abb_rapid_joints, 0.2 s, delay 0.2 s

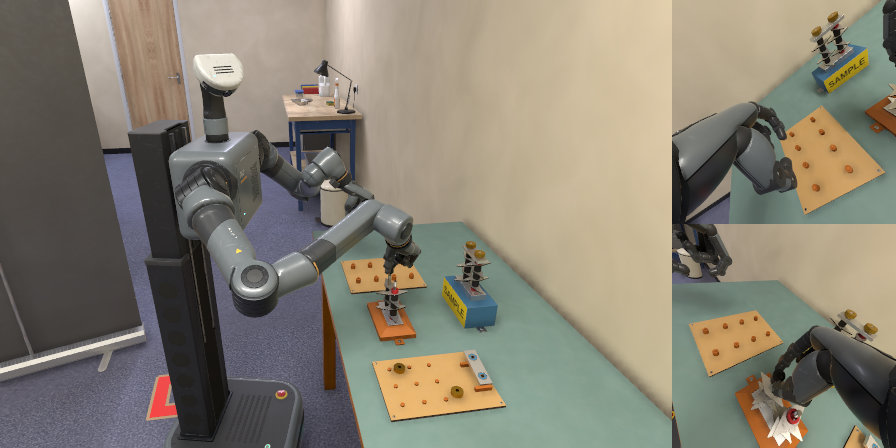R joints 38 53 -34 112 81 -69 10, 541 -95 166, -27 19 -94, 69 72 -5, 6, tips 17 30 124, 25 59 126, 6 45 63, -14 43 56. L joints 24 44 -39 144 18 -113 75, 446 136 204, 0 -1 -100, -97 -25 0, 15, tips 17 -25 108, 26 -69 109, 6 -44 75, -13 -40 67. Torso joints 666. Base. Camera 478 -1142 754, -8 91 -40, 100 9 0
T_ROB_R: MoveAbsJ [37.6,53.1,-34.5,111.7,80.7,-68.5,10.2], vmax, fine, tool0;
T_ROB_R: g_MoveTo 5.6;
T_ROB_R: Set_thumb [16.6,29.8,123.6];
T_ROB_R: Set_index [24.5,58.9,125.5];
T_ROB_R: Set_middle [5.6,44.8,63.3];
T_ROB_R: Set_ring [-13.6,43.3,56.1];
T_ROB_L: MoveAbsJ [24.3,43.6,-39.4,143.9,17.6,-112.7,74.6], vmax, fine, tool0;
T_ROB_L: g_MoveTo 14.9;
T_ROB_L: Set_thumb [17.3,-24.9,107.9];
T_ROB_L: Set_index [25.9,-68.5,109.4];
T_ROB_L: Set_middle [5.6,-44.0,74.8];
T_ROB_L: Set_ring [-13.1,-40.4,66.7];
Set_torso [666.4];
Set_base [0.0,0.0,0.0];

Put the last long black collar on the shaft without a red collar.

T_ROB_R: MoveAbsJ [36.1,52.2,-35.8,110.6,79.1,-66.7,8.8], vmax, fine, tool0;
T_ROB_R: g_MoveTo 0.0;
T_ROB_R: Set_thumb [19.6,41.4,120.6];
T_ROB_R: Set_index [23.5,46.0,120.6];
T_ROB_R: Set_middle [5.6,44.8,63.2];
T_ROB_R: Set_ring [-13.4,42.8,56.2];
T_ROB_L: Set_thumb [17.4,-24.0,108.0];
T_ROB_L: Set_index [25.5,-67.8,109.4];
T_ROB_L: Set_middle [5.6,-43.7,74.5];
T_ROB_L: Set_ring [-13.3,-40.3,65.9];
